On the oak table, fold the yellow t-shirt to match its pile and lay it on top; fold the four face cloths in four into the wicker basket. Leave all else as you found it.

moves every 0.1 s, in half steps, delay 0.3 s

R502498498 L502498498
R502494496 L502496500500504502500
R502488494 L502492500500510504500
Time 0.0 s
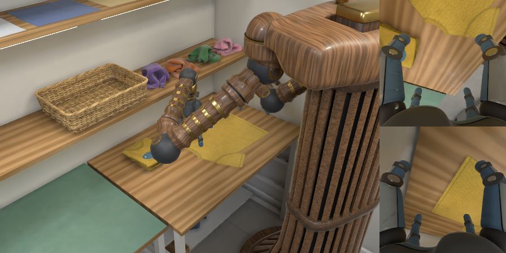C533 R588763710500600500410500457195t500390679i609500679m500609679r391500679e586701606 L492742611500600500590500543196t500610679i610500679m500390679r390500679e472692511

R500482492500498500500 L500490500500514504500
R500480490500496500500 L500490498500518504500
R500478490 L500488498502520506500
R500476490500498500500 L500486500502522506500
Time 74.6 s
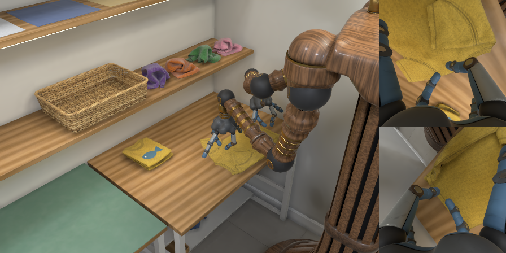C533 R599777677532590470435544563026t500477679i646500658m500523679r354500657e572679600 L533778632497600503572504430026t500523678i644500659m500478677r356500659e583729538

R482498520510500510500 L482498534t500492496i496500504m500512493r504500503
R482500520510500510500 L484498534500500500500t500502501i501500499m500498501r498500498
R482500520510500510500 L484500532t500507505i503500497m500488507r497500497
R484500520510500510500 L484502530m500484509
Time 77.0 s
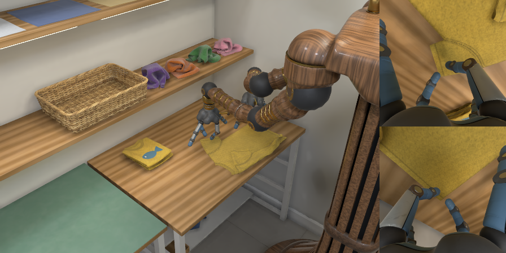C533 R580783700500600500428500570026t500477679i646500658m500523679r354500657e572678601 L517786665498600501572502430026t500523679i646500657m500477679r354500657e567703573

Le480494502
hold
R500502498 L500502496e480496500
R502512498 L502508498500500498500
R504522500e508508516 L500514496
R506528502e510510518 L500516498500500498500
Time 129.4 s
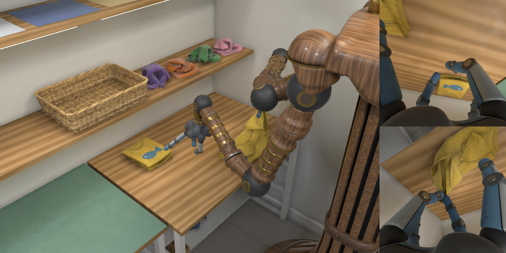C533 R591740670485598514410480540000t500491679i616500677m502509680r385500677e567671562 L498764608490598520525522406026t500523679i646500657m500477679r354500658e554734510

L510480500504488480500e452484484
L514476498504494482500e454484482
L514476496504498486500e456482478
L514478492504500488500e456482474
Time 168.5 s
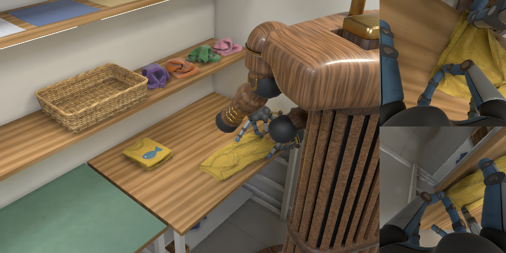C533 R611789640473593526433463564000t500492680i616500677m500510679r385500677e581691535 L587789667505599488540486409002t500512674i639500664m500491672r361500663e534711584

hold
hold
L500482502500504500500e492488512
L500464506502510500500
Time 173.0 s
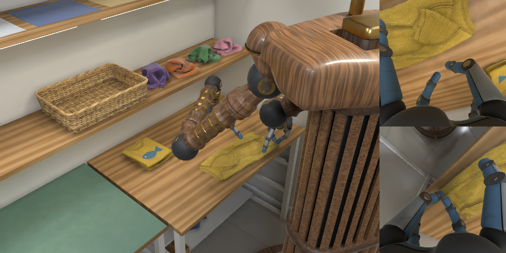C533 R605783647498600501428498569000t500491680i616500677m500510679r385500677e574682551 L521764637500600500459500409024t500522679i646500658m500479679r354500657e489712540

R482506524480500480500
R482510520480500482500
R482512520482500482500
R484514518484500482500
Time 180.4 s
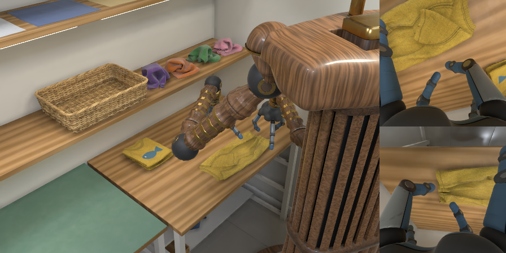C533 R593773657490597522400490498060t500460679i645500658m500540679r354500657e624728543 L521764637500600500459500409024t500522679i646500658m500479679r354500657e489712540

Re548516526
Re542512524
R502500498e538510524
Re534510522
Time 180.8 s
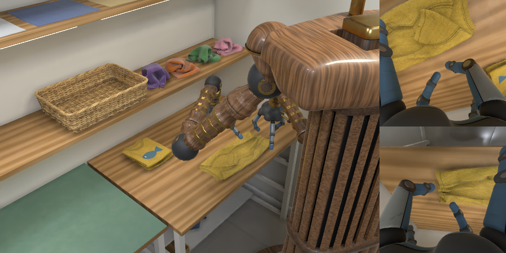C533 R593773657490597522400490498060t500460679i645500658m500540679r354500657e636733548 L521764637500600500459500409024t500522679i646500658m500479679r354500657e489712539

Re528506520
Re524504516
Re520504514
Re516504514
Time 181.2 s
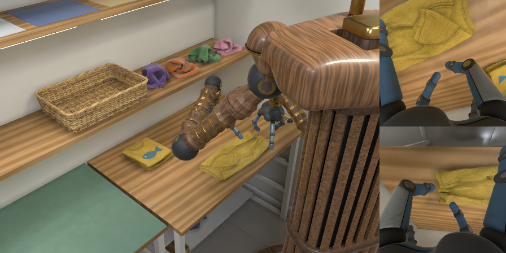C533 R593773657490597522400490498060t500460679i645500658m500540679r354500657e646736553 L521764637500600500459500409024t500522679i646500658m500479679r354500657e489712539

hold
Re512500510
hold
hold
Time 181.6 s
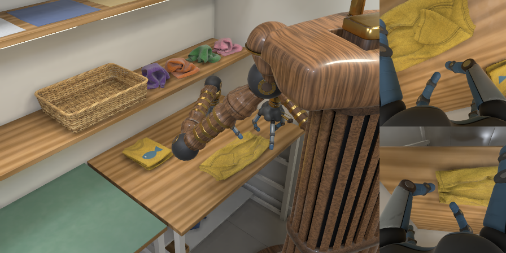C533 R593773657490597522401490498060t500460679i645500658m500540679r354500657e651737557 L521764637500600500459500409024t500522679i646500658m500479679r354500657e489712539

hold
hold
hold
hold
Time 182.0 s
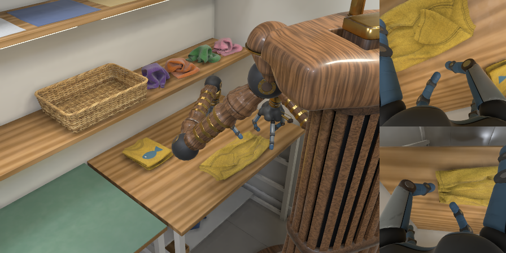C533 R593773657490597522401490497060t500460679i645500658m500540679r354500657e653737558 L521764637500600500459500409024t500522679i646500658m500479679r354500657e489712539

hold
R500498500
hold
R500496500500500502500e502500506
R498494500e504502508
R498494500
R496494500502500502500
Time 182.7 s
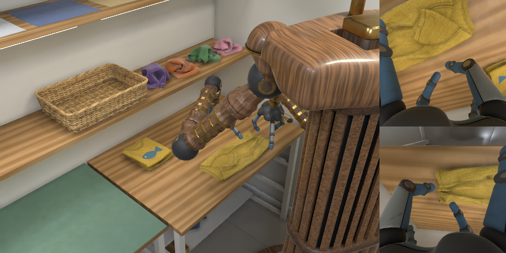C533 R593773658489597522401490497060t500460679i645500658m500540679r354500657e653737558 L521764637500600500459500409024t500522679i646500658m500479679r354500657e489712539

R496494500
R496494500
R494494502500500502500e494498508
R494492502e498498510
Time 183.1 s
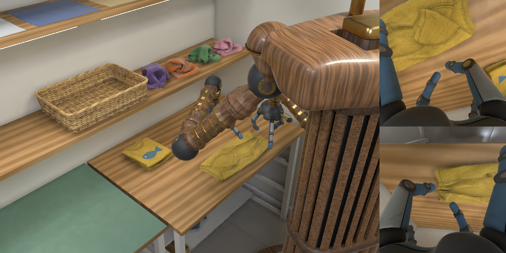C533 R592772658488597522401489497060t500460679i645500658m500540679r354500657e654737559 L521764637500600500459500409024t500522679i646500658m500479679r354500657e489712539

R496492502502500502500e498498508
R494492502e496498506
R494492502500500502500e494498508
R492490502500500504500e494498510
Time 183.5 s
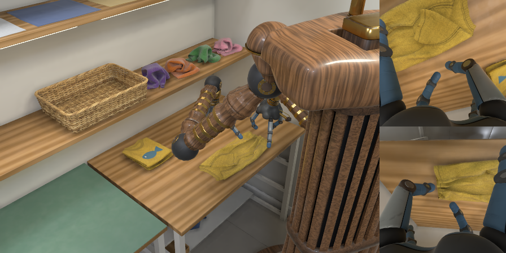C533 R590770659487597523401488497060t500460679i645500658m500540679r354500657e653737560 L521764637500600500459500409024t500522679i646500658m500479679r354500657e489712539

R492490504e496500510
R494490504502498502500e496498510
R494490504502500502500e498498510
R492488502e498498510
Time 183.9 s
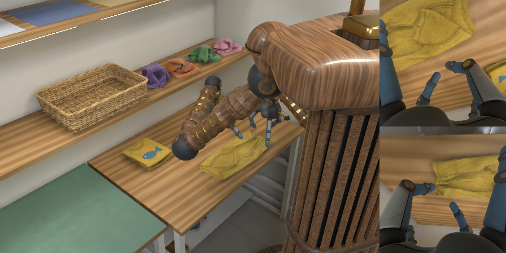C533 R588768659486596523401486497060t500460679i645500658m500540679r354500657e653737562 L521764637500600500459500409024t500522679i646500658m500479679r354500657e489712539

R494488504502500502500e498498512
R494490504e498498512
R494490504502500504500e500498512
R494490504e500498512
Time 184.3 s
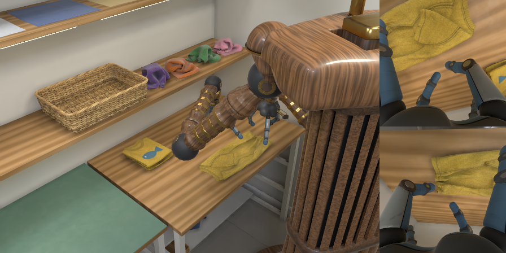C533 R586766661485596524401485497060t500460679i645500658m500540679r354500657e653737564 L521764637500600500459500409024t500522679i646500658m500479679r354500657e489712539

R496490504e500498514
R496490504e500498514
R496490506502500502500e500498514
R496490504e502498514
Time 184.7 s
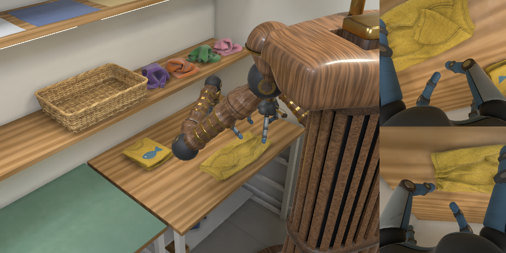C533 R584764662483595525401484497060t500460679i645500658m500540679r354500657e653736566 L521764637500600500459500409024t500522679i646500658m500479679r354500657e489712539

R498490504e504498514
R500492504502498502500e504498514
R500494504e506498512
R500494502e506498514
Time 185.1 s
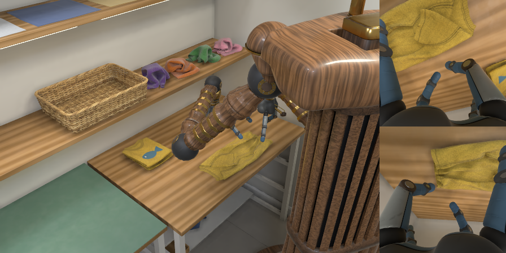C533 R583762663483595526402483497060t500460679i645500658m500540679r354500657e654736568 L521764637500600500459500409024t500522679i646500658m500479679r354500657e489712539

R500494502e506498516
R502496502e506500514
R504496502e508498512
R504496502502500500500e510498512
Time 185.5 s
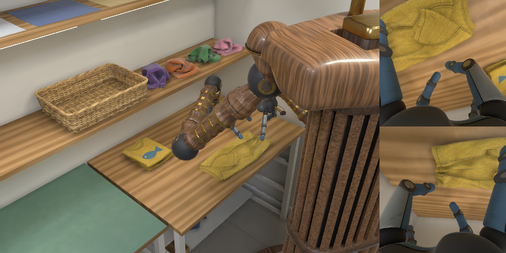C533 R582761664482595527402482496060t500460679i645500658m500540679r354500657e656736571 L521764637500600500459500409024t500522679i646500658m500479679r354500657e489712539

Re510498512
R504500500
R506500500e510498512
R508502498e514500516
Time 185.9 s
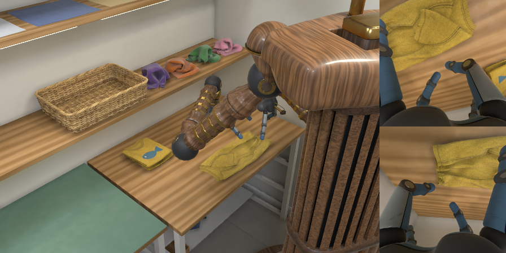C533 R582761665482594528402483496060t500460679i645500658m500540679r354500657e658736573 L521764637500600500459500409024t500522679i646500658m500479679r354500657e489712539

R510502498500500498500e514500514
R508504498e512498512
R508504498e512496512
R510506496498500500500e512498510
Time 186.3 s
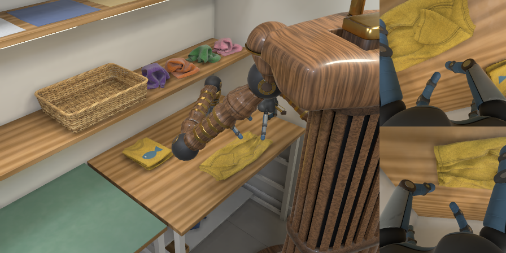C533 R583761665482594528402483496060t500460679i645500658m500540679r354500657e660736575 L521764637500600500459500409024t500522679i646500658m500479679r354500657e489712539

R510506496498500498500e512498510
R510506496e512498510
R510506494e514500508
R510508492498500498500e514500508
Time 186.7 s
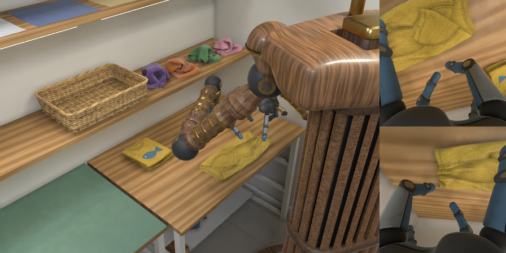C533 R585763665483595527401484496060t500460679i645500658m500540679r354500657e663736576 L521764637500600500459500409024t500522679i646500658m500479679r354500657e489712539

R512508494e512498508
R512508494498500498500e514498508
R510510492e514498508
R510510492498500498500e512500506
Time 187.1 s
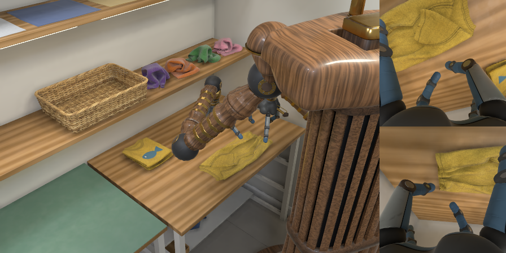C533 R586765663485595526401486496060t500460679i645500658m500540679r354500657e666736577 L521764637500600500459500409024t500522679i646500658m500479679r354500657e489712539

R512510492e512500506
R510508490498500498500e512498506
R510508492e512498506
R510508492498500498500e512498506
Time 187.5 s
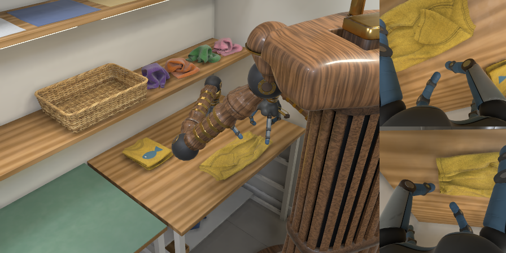C533 R588767662486596525401487496060t500460679i645500658m500540679r354500657e669736577 L521764637500600500459500409024t500522679i646500658m500479679r354500657e489712539

R510508492e512498506
R510508492498500500500e510498506
R510508492498500500500e510500506
R508508492498500498500e508498508
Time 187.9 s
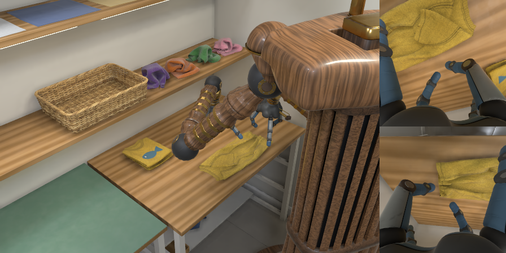C533 R590769660488596524401488496060t500460679i645500658m500540679r354500657e671736577 L521764637500600500459500409024t500522679i646500658m500479679r354500657e489712539

R506506492e508498508
R508506492e508498506
R506504492498500500500
R506504494
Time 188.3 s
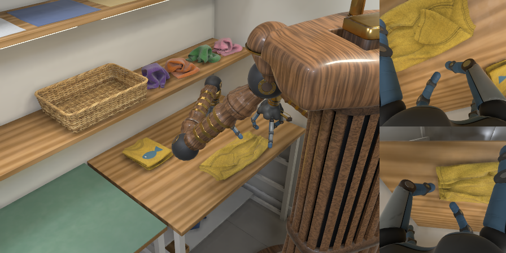C533 R592771659489597523401489497060t500460679i645500658m500540679r354500657e673736576 L521764637500600500459500409024t500522679i646500658m500479679r354500657e489712539

R506504496
R506502496e508496510
R504500496e510496516
R504500498e504498512
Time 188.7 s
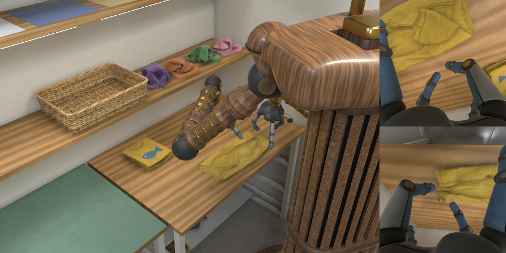C533 R593772658489597522401489497060t500460679i645500658m500540679r354500657e674736575 L521764637500600500459500409024t500522679i646500658m500479679r354500657e489712539

R504500498498500500500e500498508
hold
hold
hold
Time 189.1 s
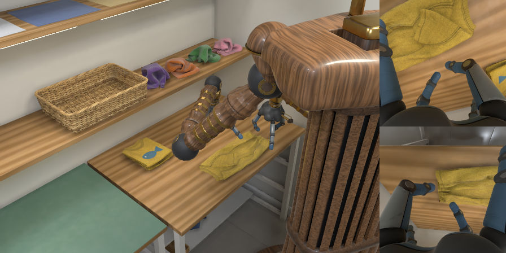C533 R593773658489597522401489497060t500460679i645500658m500540679r354500657e675736576 L521764637500600500459500409024t500522679i646500658m500479679r354500657e489712539

hold
Rt500493502i497500503m500507502r503500503
Rt500472506i487500510m500527506r513500510
Rt500451504i474500517m500551504r526500517
Rt500444498i469500517m500558498r531500517
Rt500458494i476500512m500545494r524500512
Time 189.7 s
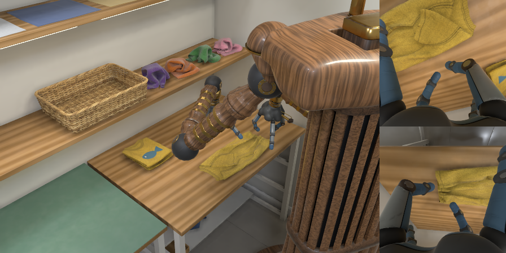C533 R593773657489597521401489497068t500456680i644500659m500544680r356500659e675736576 L521764637500600500459500409024t500522679i646500658m500479679r354500657e489712539

Rt500477495
hold
Rt500497499
hold
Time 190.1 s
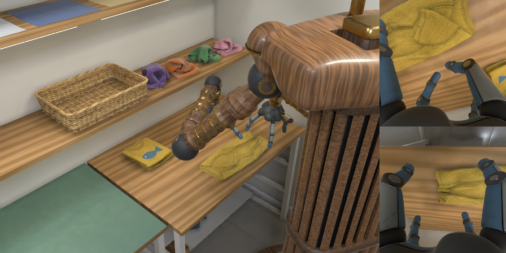C533 R593773658489597521401489497190t500395680i613500678m500604681r387500677e675736576 L521764637500600500459500409024t500522679i646500658m500479679r354500657e489712539

Lt500501500m500498501r501500501
Lt500517505i494500505m500482505r507500505
Rt500501500 Lt500547508i482500513m500452508r519500513
Lt500572503i471500518m500430503r529500518
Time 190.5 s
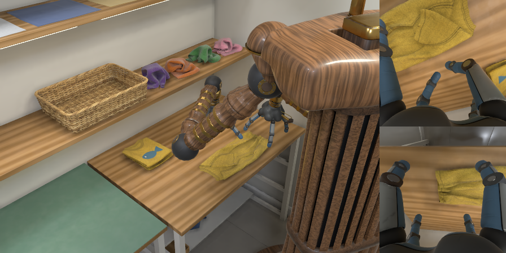C533 R593773658489597521401489497195t500390679i610500679m500610679r390500679e675736576 L521764637500600500459500409024t500522679i646500658m500479679r354500657e489712539

Lt500565496i471500516m500430495r528500516
Lt500543492m500453492
Lt500520493i490500504r510500504
hold
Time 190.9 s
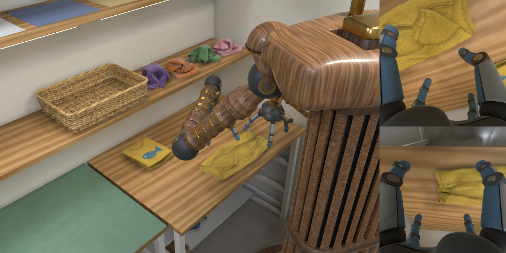C533 R593773658489597521401489497195t500391679i610500679m500610679r390500679e675736576 L521764637500600500459500409137t500581687i624500672m500424687r376500672e489712539

hold
Lt500499500
hold
Le482482506
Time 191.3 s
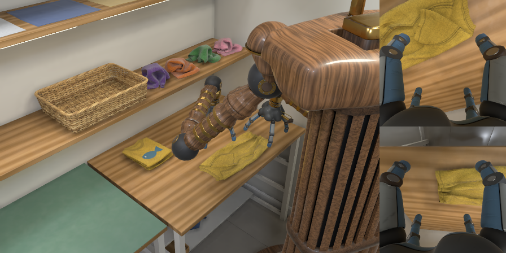C533 R593773658489597521401489497195t500391679i610500679m500610679r390500679e675736576 L521764637500600500459500409196t500611679i610500679m500391679r390500679e489712539

Le464466510
Le458458512
Le460458514
Le462456516
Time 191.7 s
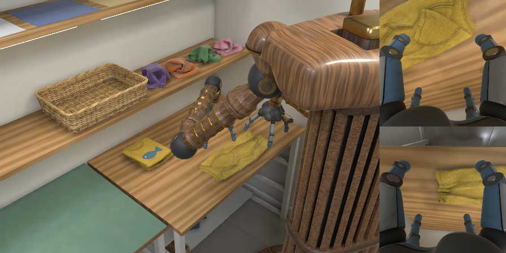C533 R593773658489597521401489497195t500391679i610500679m500610679r390500679e675736576 L521764637500600500460500409196t500609679i610500679m500390679r391500679e487710540

Le464454516
Le466452518
Le468452518
Le470452520
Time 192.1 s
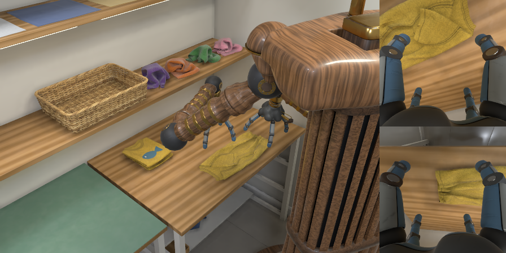C533 R593773658489597521401489497195t500391679i610500679m500610679r390500679e675736576 L521764637500600500460500409196t500609679i610500679m500390679r390500679e478701542

Le480466514
hold
hold
R504500498t500504500i496500500m500496500r504500500 L504498502500496500500t500496500i496500500m500504500r504500500
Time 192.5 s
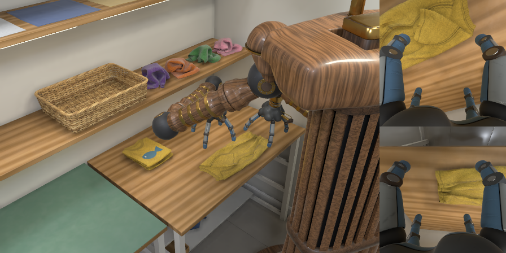C533 R593773658489597521401489497195t500391679i610500679m500610679r390500679e675736576 L521764637500600500459500409196t500609679i610500679m500390679r390500679e471690546

R504500498500500498500t500510500i491500500m500491500r510500500 L506498508500492500500t500490500i490500500m500509500r510500500
R506500498t500512500i489500500m500489500r512500500 L508498510500490500500t500488500i488500500m500511500r512500500
R508500498t500510500i489500500m500489500r511500500 L510498510500488500500t500491500i489500500m500510500r511500500
R506500498498500500500t500506500i489500500m500490500r511500500 L510498510500488502500t500494500i489500500m500510500r511500500
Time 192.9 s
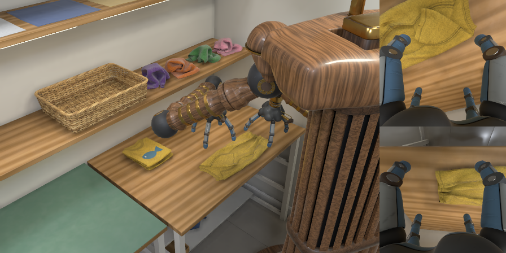C533 R593773657489597521401490497194t500393679i607500679m500607679r393500679e675736575 L521764637500600500461500408194t500607679i607500679m500393679r393500679e470689546

R506500498t500505500i489500500m500490500r511500500 L510498512502488502500t500495500i489500500m500510500r511500500
R508500498t500505500i489500500m500490500r511500500 L510498514502486500500t500495500i489500500m500510499r511500500
R508500496498500500500t500506500i489500500m500490500r511500500 L510498514500484500500t500494500i489500500m500510500r511500500
R506500496t500507500i489500500m500490500r511500500 L512498514500484500500t500493500i488500500m500511500r511500500
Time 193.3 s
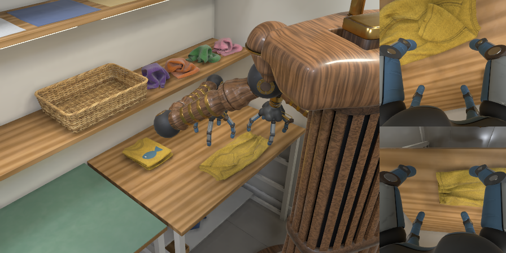C533 R594773657490597520400491497168t500406679i593500679m500593679r408500679e675736576 L523764640500600500470500405168t500595679i592500679m500407680r408500679e472690549

R508500498t500508500i489500500m500489500r511500500 L512500514500484500500t500492500i488500500m500512500r511500500
R508500498498500498500t500509500i489500500m500489500r512500500 L510500514500484500500t500491500i488500500m500511500r512500500
R508502498t500509500i489500500m500489500r512500500 L512498514500484500500t500491500i488500500m500511500r512500500
R508502498498500500500t500509500i488500500m500489500r512500500 L514498518502482500500t500491500i488500500m500512500r512500500
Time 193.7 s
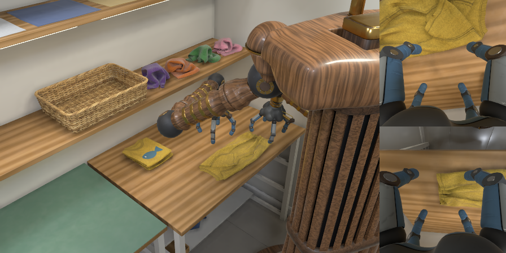C533 R595774657490598519400491497148t500414679i579500679m500581679r421500679e675736575 L525764644500600500482500402148t500587679i578500679m500419679r422500679e475692551

R508500496498500500500t500509500i488500500m500488500r512500500 L512498518502482502500t500491500i488500500m500512500r512500500e512502522
R508500496498500498500t500508500i488500500m500488500r512500500 L512498518500482502500t500491500i488500500m500512500r512500500
R508502498498500498500t500511500i487500500m500488500r512500500 L514498518500480500500t500489500i488500500m500512500r512500500
R508502498498500500500t500512500i487500500m500487500r512500500 L514500518500480500500t500488500i488500500m500513500r513500500
